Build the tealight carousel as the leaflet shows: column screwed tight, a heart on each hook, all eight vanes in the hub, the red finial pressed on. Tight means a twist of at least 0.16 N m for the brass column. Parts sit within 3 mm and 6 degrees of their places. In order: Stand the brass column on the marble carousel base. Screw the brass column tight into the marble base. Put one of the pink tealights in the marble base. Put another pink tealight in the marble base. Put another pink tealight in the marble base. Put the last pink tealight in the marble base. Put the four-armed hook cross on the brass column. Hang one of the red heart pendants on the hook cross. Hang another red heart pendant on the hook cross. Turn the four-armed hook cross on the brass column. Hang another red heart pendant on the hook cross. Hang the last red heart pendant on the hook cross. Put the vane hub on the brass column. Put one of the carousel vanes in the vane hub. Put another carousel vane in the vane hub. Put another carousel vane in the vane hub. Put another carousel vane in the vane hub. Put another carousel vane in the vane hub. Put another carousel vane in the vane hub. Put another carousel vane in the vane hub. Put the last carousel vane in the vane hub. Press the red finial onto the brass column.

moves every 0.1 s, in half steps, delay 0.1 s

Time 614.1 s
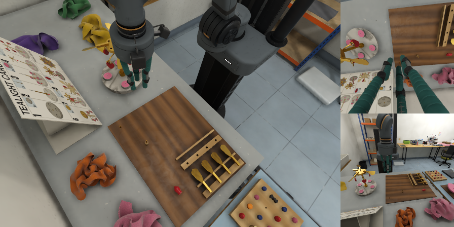C563 R485621335499600500597501474028e531528369

R575536413499504498500
R572538413499504498500
R571538414498504501500
R575538413498504501500
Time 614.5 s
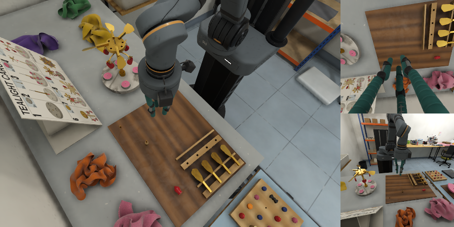C563 R502630315499600501596501471028e537530357

R577536411497504500500
R574538411499504498500
R574538411497504500500
R574538411497504500500
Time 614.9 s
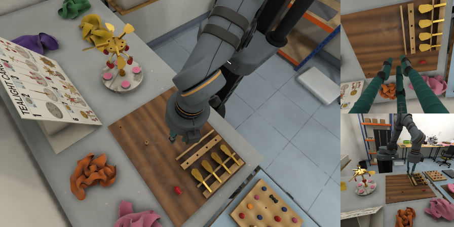C563 R519638296499600501595501468028e543535343

R574536411497504500500
R571538411498504501500
R568536414498504501500
R562534425497504500500
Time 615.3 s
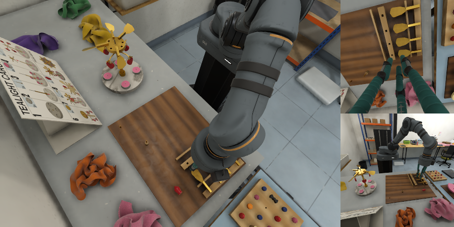C563 R537648274499600501593502464028e553547324

R549534441
R529534461497502500500
R511532479
R499522493
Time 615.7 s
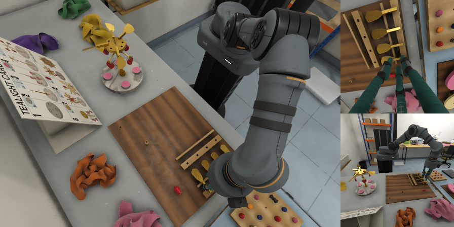C563 R545655265499600501593502462028e557554318

hold
R497500500
hold
hold
hold
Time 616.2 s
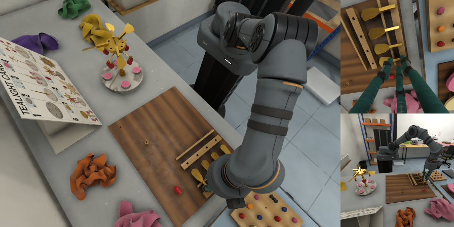C563 R545657265499600500593501462028e557556317

R500512500
R500524500
R500528500
R500526500
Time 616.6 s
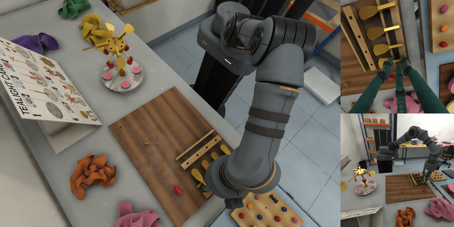C563 R545660265499600500593501462028e556557316

R499522498
R500518500
R500510500
hold
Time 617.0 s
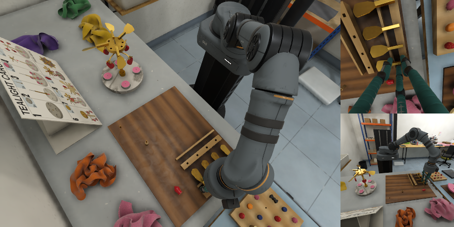C563 R545665265499600500593501462028e556559314

R500500500499500498500
R500500500499500498480
hold
hold
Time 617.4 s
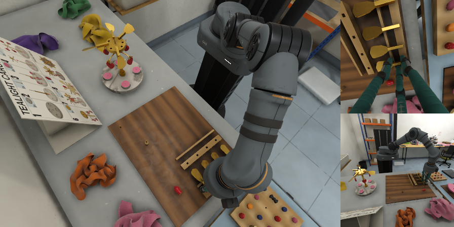C563 R545665265500600500593500462027e556559314

hold
hold
hold
hold
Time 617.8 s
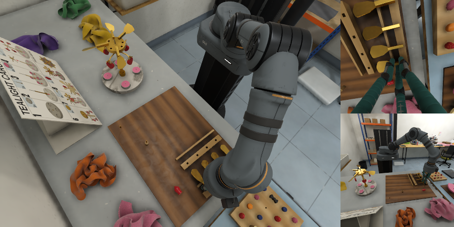C563 R545665265499600500593500462015e556559315

hold
hold
hold
R500482500
R498466501
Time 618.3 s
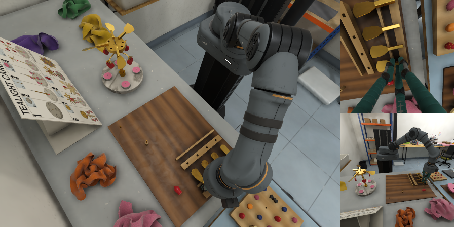C563 R545664265499600500593500462014e556559315

R492462515500506500500
R481466533500514500500e498468525
R465468557502524499500
R454468578503534500500
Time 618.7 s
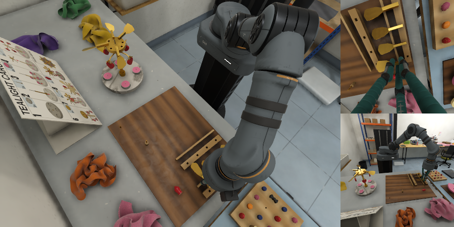C563 R542656270500600499590500456014e556553319

R444466591501540502500
R441466597503542500500
R443466598503544500500
R443466598503544500500
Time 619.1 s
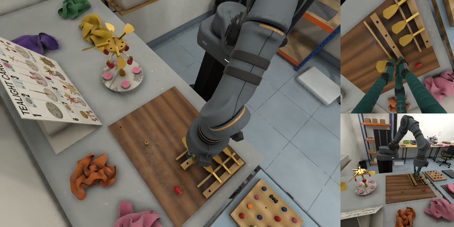C563 R530648290499600499572500431014e551541333

R443464598503542500500
R440464598502542499500
R440466598502544499500
R441466597504544499500
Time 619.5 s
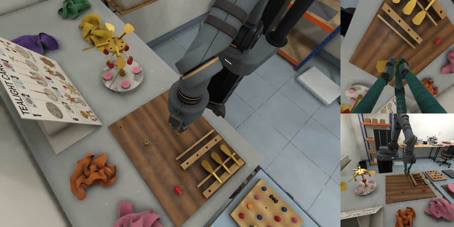C563 R516640311499600498546499411014e547532349

R443464595504544499500
R441464597503542500500
R440466598503542500500
R440466598502544499500
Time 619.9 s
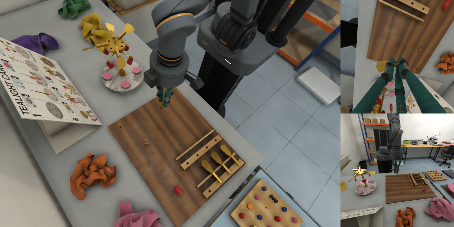C563 R504632332499600499515499401014e545528362

R440466595502544499500
R440464598503544500500e488496532
R440464598503542500500
R441464597501542502500
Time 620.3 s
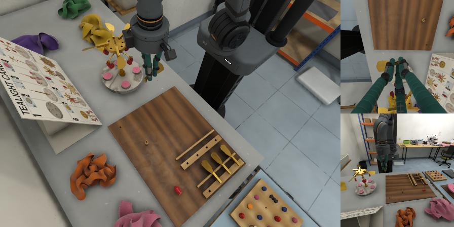C563 R491625354499600499481499402014e543526372

R438464597500542500500
R440464595502542499500
R446470587502540499500
R453474576500534500500
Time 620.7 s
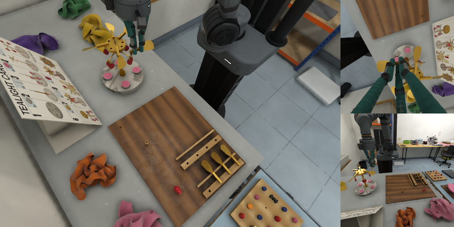C563 R478617375499600499451499413014e537526379

R464484559501526502500
R473498542501520502500
R484512524501512502500
R492522509
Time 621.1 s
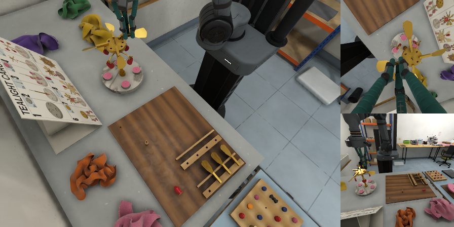C563 R470614387499600499435499424014e530526384

R498516501
R500504500500500500500
hold
hold
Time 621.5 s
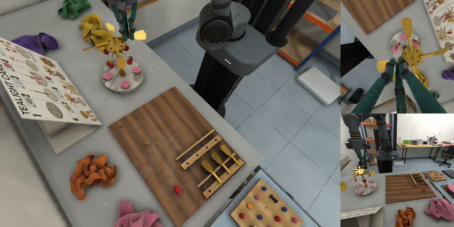C563 R470617388499600499435499424014e528527385

R500500500
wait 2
R500502503502500499500
R500504503
R498506501
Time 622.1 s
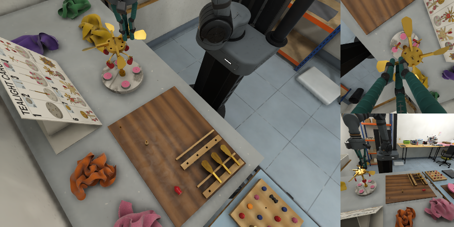C563 R470617388499600500435499424014e528527385

R500508500
R500510500
R500510500
R502510499
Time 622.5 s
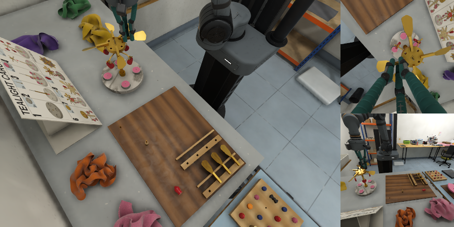C563 R470619388500600500435500424014e527527385

R500510500
R500508500
R500508500
hold
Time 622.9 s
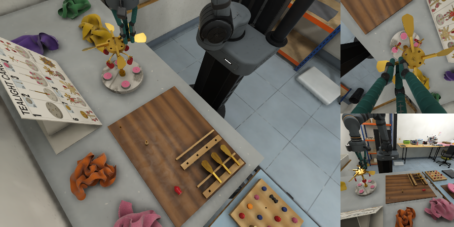C563 R470621388500600500435500424014e526527385

hold
hold
hold
R500502500500500500510
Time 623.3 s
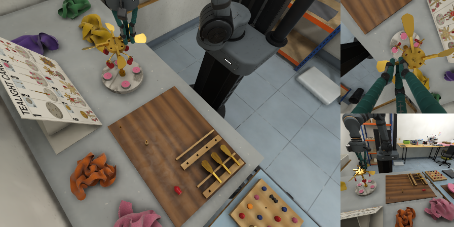C563 R470622388499600500435500424014e526527384

R500502500500500500507
hold
hold
R500488500
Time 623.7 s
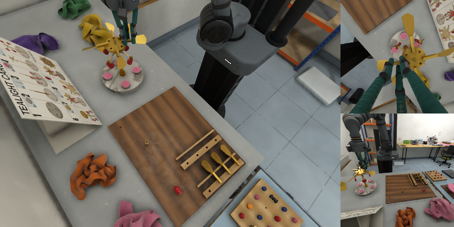C563 R470622388499600500435500424021e526527384

R500466500
R505458493500496500507
R514468482500492500500
R529482461500482500500
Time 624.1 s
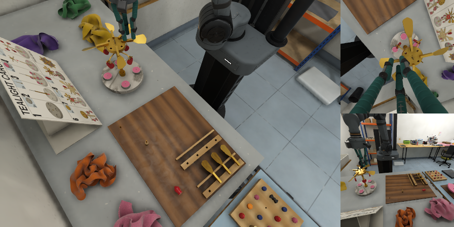C563 R471615387499600500436499423024e529526384

R548494434500470497500
R562500413502460499500
R570504404500456500500
R576510401500456500500
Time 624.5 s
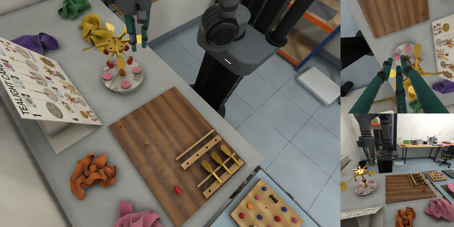C563 R482614371499600500457500410029e538525380

R574516403500456500500
R572524403499454498500
R570534401499454498500
R570538404499454498500
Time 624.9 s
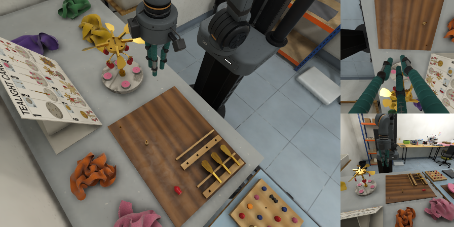C563 R498618349499600500491500400029e549525375

R569540405499454498500
R570542404499454498500
R569540405497454500500
R569540405497456500500
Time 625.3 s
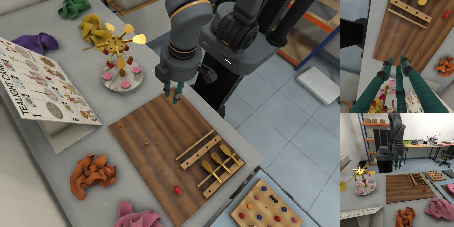C563 R514627328500600501527501404029e552526366

R570542404497456500500
R567542404497454500500
R567540401497454500500
R569540402497454500500
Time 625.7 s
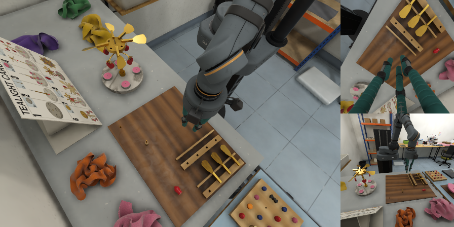C563 R532638304499600501562501421029e555531348

R569542402497454500500
R564540404497456500500
R564540404499456498500
R558540414499460498500
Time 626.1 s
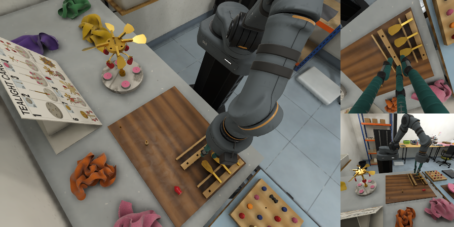C563 R545646286499600502582502443029e559538335

R546538431496468498500
R529536454496480498500
R511532477496490498500
R502524490
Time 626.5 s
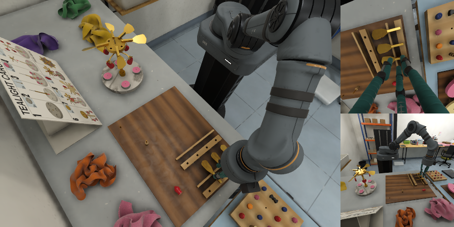C563 R555655273499600502593501462029e563548322

R497510497497500500500
R497502500
hold
hold
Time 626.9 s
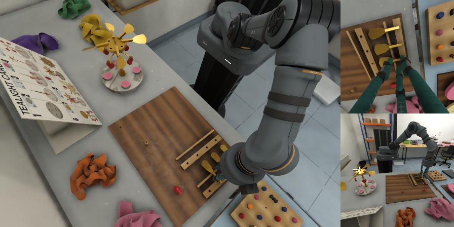C563 R555657272500600500593501463029e563549321

R497518500
R499534498
R499536498
R500528500e505518488
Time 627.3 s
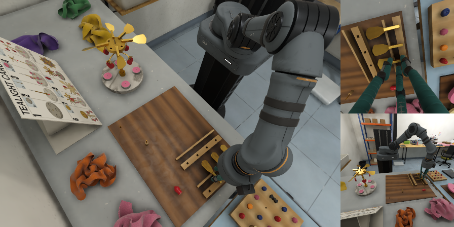C563 R555662272500600501593501463029e563551319

R500516500500500500500
hold
hold
hold
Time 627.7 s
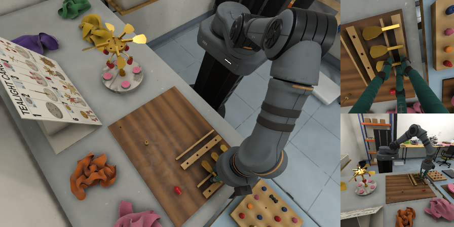C563 R555665272500600501593500463028e563554318

R500500500500500500480
hold
hold
hold
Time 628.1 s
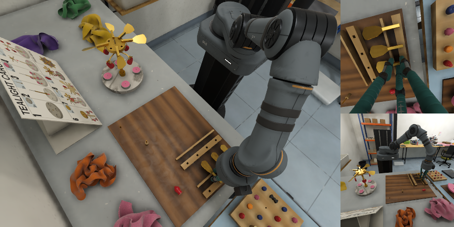C563 R555665272500600501593500463018e563554318

hold
hold
hold
hold
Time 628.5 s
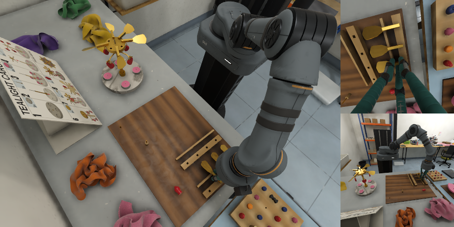C563 R555665272500600501593500463015e563554318

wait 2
R500482500
R497464503500502500500
R488460516500512500500
R475466532500524500500
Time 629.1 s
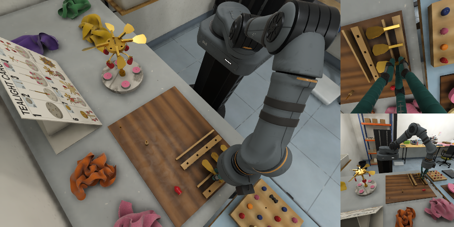C563 R554660273500600500592500461015e563552320

R457466557502540499500
R438464575503554500500
R429464586501562502500
R426464592501566502500
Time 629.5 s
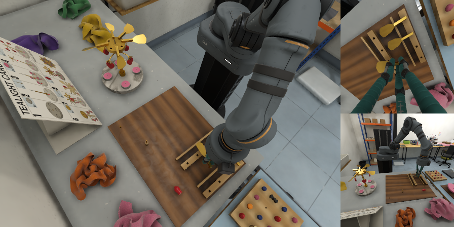C563 R543652286500600500574500433015e559543329

R429462592503566500500
R429462592503566500500
R426462592503566500500
R426462592503566500500
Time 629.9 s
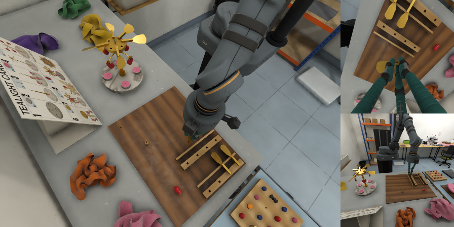C563 R527643306500600499532500405015e553534345

R428462590503566500500
R426462592501566502500
R426462592501566502500
R426462592503566500500
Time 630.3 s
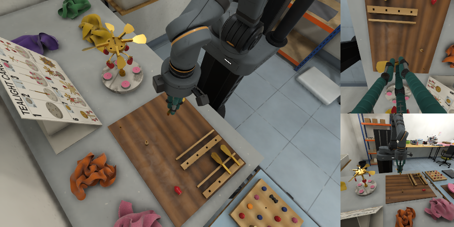C563 R511634326499600499482499402015e549528359

R426462589502566499500
R426462589500566500500
R426462589501566502500
R425462590503566500500
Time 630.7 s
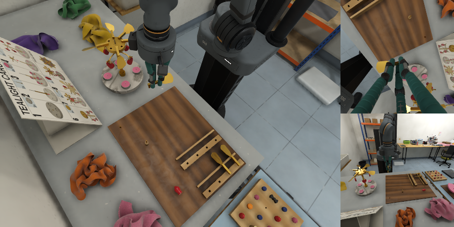C563 R493625349499600499431498427015e544526370

R425462590502566499500
R426464589500564500500
R434466582500560500500
R441470573500554500500
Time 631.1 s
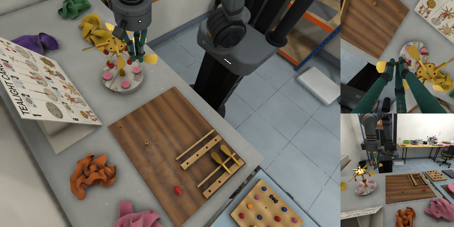C563 R478617366499600499407499463015e537526375

R452482558501542502500
R465494542501530502500
R479510524501518502500
R491522511
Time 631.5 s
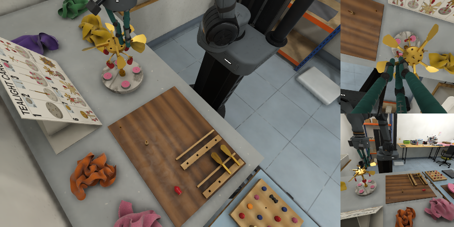C563 R469614378499600500400499492015e529527380

R498516501500502500500
R500504500
hold
hold
hold
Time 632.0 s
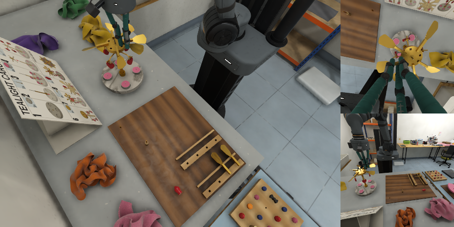C563 R468617378499600500400499494015e527528380

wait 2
R502502499
R502506499501502502500
R500508500
R500508500
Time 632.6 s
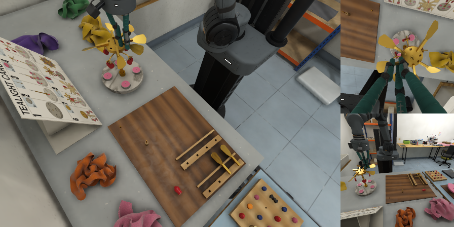C563 R468618378498600500400498495015e527528380

R500510500
R500512500
R500510500
R500508500
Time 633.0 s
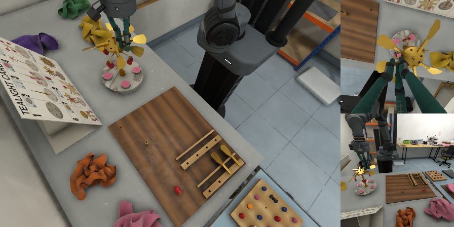C563 R468620378499600500400499495015e527528380

R500510500
R500508500
hold
R500500500
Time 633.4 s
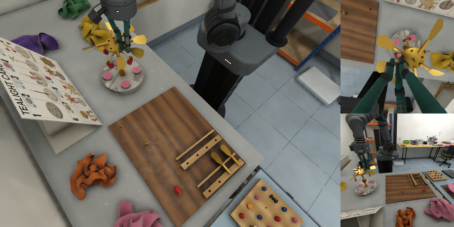C563 R468622378498600500400498495015e526529380

hold
hold
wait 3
R500500500500500500510
R500500500500500500507
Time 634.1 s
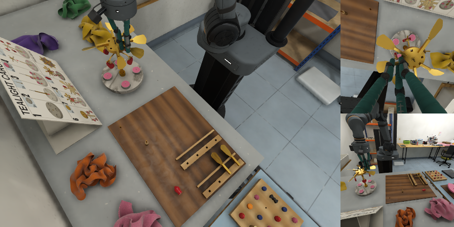C563 R468622378498600500400498495015e526529380

hold
hold
R500492500
R500472500
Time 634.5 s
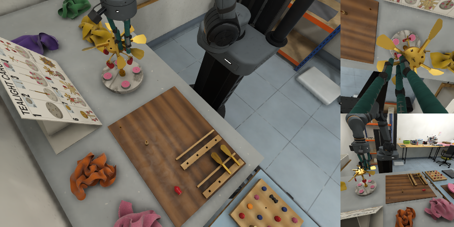C563 R468621378498600500400498495022e526529380

R505460496500496500506
R512464487500490500500
R527478473499480498500
R549490449502462499500
